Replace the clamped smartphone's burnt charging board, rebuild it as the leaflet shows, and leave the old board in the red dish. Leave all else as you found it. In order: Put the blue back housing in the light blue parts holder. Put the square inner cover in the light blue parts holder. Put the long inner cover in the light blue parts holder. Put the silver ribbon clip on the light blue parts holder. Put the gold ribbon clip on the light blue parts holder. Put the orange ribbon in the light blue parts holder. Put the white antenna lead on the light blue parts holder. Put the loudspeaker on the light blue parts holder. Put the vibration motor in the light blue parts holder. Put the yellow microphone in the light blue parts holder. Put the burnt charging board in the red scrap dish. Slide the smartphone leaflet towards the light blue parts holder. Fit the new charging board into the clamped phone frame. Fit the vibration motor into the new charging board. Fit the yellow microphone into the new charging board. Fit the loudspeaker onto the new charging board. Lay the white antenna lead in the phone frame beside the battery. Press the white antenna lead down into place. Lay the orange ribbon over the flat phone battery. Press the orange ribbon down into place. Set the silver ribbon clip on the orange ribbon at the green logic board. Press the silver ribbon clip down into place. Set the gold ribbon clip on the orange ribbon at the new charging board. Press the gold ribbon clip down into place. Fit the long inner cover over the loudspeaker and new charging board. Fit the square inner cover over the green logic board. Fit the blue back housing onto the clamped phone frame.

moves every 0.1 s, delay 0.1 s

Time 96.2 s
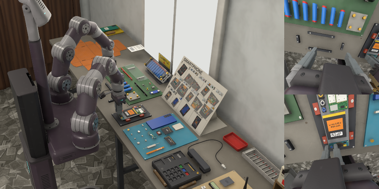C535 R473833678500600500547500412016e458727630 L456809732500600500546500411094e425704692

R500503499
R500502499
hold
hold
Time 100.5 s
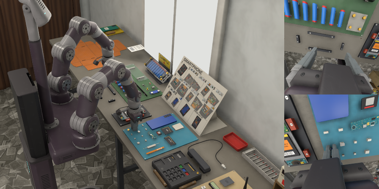C535 R496839647500600500547500412008e473724616 L456809732500600500546500411094e425704692

R499501498
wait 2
R500501498500500500510
R500501498500500500507
hold
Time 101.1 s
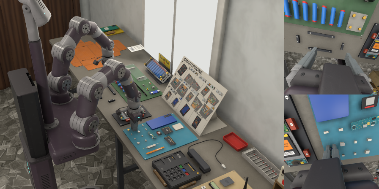C535 R496839647500600500547500412017e473724616 L456809732500600500546500411094e425704692

hold
R499498499
R499493499
R500491499
hold
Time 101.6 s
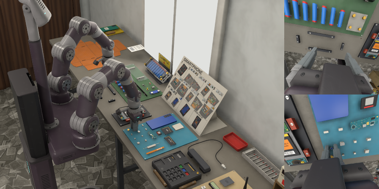C535 R496838647500600500547500412015e473722616 L456809732500600500546500411094e425704692

hold
hold
R500493499
R499486499500499500500
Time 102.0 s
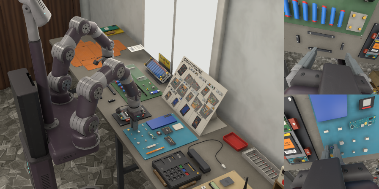C535 R496837647500600500547500412015e473722616 L456809732500600500546500411094e425704692

R496481502500492500500
R493478506500483500500
R490484510500473500500
R487492513500465500500
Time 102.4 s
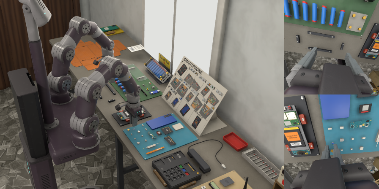C535 R494828649500600500562500422015e469717614 L456809732500600500546500411094e425704692

R486497514500462500500
R486498514500462500500
R485499514500462501500
R485499514500461501500
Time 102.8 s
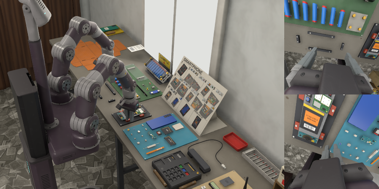C535 R488827656500600500595500469015e465717617 L456809732500600500546500411094e425704692

R486500514500461500500
R485501514500463500500
R485502514501466500500
R487504513501471500500
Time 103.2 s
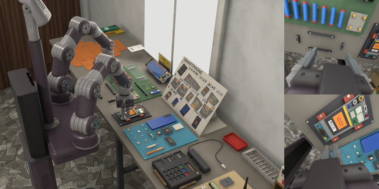C535 R483828662500600499598500520015e463718620 L456809732500600500546500411094e425704692

R490506509501483500500
R493508506500494500500
R496505503
hold
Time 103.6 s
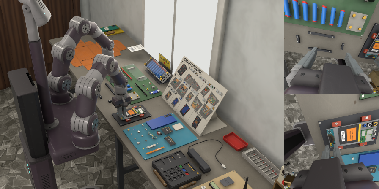C535 R478830667500600500588500547015e461721624 L456809732500600500546500411094e425704692

hold
R500499498
hold
hold
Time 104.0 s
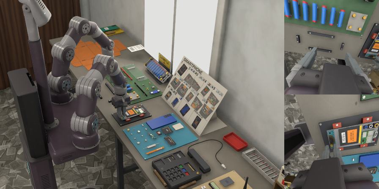C535 R478831667500600500588500547015e461722624 L456809732500600500546500411094e425704692

hold
R500504499
R500508498501500501500
R500508498
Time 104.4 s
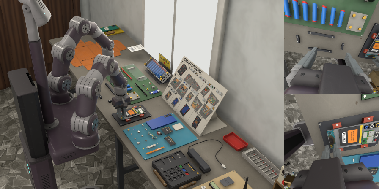C535 R478833667500600500588500547015e461723625 L456809732500600500546500411094e425704692

R500505499
R500503500
R499502499
hold
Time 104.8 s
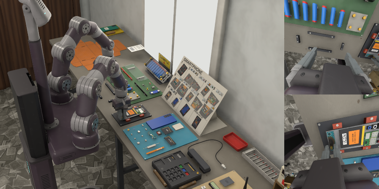C535 R478835667499600500588500547015e462724626 L456809732500600500546500411094e425704692

hold
hold
R500500499500500500485
hold
hold
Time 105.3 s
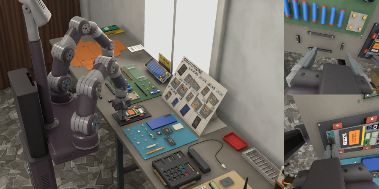C535 R478835667500600500588500547006e462724626 L456809732500600500546500411094e425704692

R500500499
hold
hold
R500498499
R500496499
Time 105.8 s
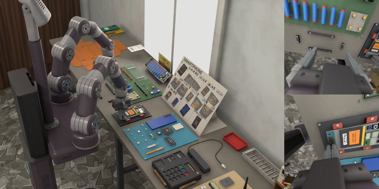C535 R478835667499600500588500547006e462724626 L456809732500600500546500411094e425704692

R500494499
R500492499
R499492499
R500491499
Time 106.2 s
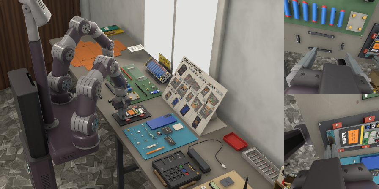C535 R478832667500600500588500547006e461722625 L456809732500600500546500411094e425704692

R504487496
R510485492
R522490484
R533496478
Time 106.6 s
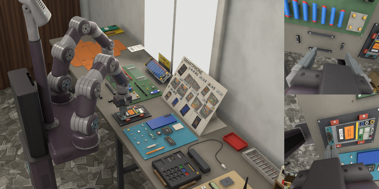C535 R481827665499600501588500547006e462719622 L456809732500600500546500411094e425704692

R538500475
R537502475
R531508478
R523515483
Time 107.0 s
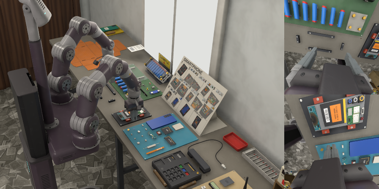C535 R499829653499600501588501547006e472719616 L456809732500600500546500411094e425704692

R513515490
R506511495
R502506497
hold
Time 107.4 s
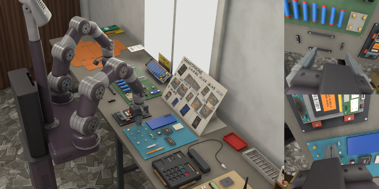C535 R503834651499600500588500547006e476723617 L456809732500600500546500411094e425704692

R500499499
hold
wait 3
R500506500
R500512500e501512503 Le500499500
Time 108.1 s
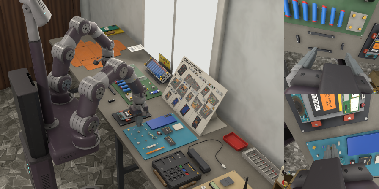C535 R503834651500600500588500547006e476723617 L456809732500600500546500411094e425704692

R499511499
R499506499
R500503499
R500503499
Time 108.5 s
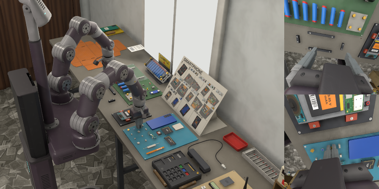C535 R503839651500600500588500547006e476727618 L456809732500600500546500411094e425704692

hold
hold
R499501499500500500500
hold
hold
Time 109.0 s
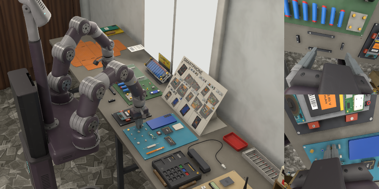C535 R503839651500600500588500547006e476727618 L456809732500600500546500411094e425704692

R499501499500500500510
hold
hold
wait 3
R499495498
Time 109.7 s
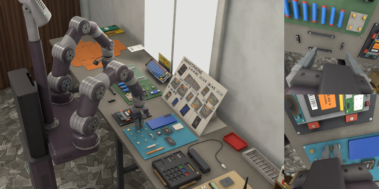C535 R503839651500600500588500547016e476727618 L456809732500600500546500411094e425704692

R499487499500501500500
R497475502502505499500
R493469506505512499500
R486476511509524498500
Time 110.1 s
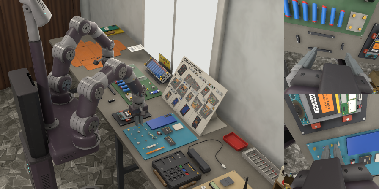C535 R502832652501600502591498541016e474723616 L456809732500600500546500411094e425704692

R481488515512533496500
R480496517513537496500
R480499517514537497500
R481499515513535497500e477504495 Le500499500
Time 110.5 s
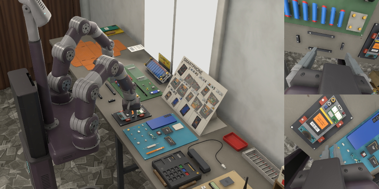C535 R493827660514597519598489484016e464716613 L456809732500600500546500411094e425704692

R482499514512533497500
R481499514513534497500
R480499514514537497500
R481501513513536497500e478520495 Le500499500
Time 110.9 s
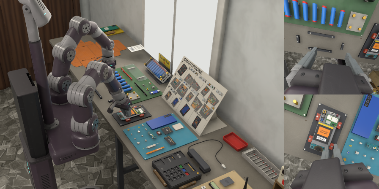C535 R485827667532591525575492435016e452724607 L456809732500600500546500411094e425703692

R482502512512533497500e483513507 Le500499500
R485504510509524498500e488508513
R488506507505513499500e492506512
R492505504502505500500e496503509
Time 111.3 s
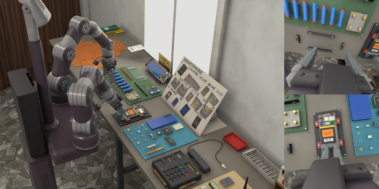C535 R479828672544587523547499412016e446729611 L456809732500600500546500411094e426703693

hold
hold
hold
hold
